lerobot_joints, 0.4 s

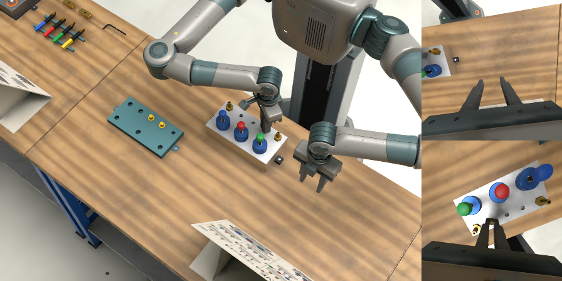R joints 83 9 -89 125 -96 94 147, 384 44 81, 0 0 -100, -53 -85 0, 12. L joints 106 57 -102 123 -82 86 -115, 501 291 162, 0 0 -100, 0 100 0, 48. Torso joints 738. Base. Camera 1227 569 1701, -37 -34 -86, -62 78 -4
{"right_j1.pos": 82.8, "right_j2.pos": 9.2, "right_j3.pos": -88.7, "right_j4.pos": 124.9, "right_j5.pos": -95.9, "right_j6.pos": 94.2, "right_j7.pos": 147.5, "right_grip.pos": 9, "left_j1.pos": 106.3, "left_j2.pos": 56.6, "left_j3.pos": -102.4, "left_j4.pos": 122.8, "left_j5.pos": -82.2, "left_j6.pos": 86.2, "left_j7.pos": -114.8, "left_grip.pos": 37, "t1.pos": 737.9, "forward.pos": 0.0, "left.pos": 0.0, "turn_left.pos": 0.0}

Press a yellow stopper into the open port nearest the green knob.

{"right_j1.pos": 81.9, "right_j2.pos": 9.4, "right_j3.pos": -89.6, "right_j4.pos": 124.6, "right_j5.pos": -97.3, "right_j6.pos": 93.8, "right_j7.pos": 147.0, "right_grip.pos": 0, "left_j1.pos": 106.3, "left_j2.pos": 56.5, "left_j3.pos": -102.4, "left_j4.pos": 122.6, "left_j5.pos": -82.2, "left_j6.pos": 86.2, "left_j7.pos": -115.0, "left_grip.pos": 37, "t1.pos": 737.6, "forward.pos": 0.1, "left.pos": -0.1, "turn_left.pos": 0.0}
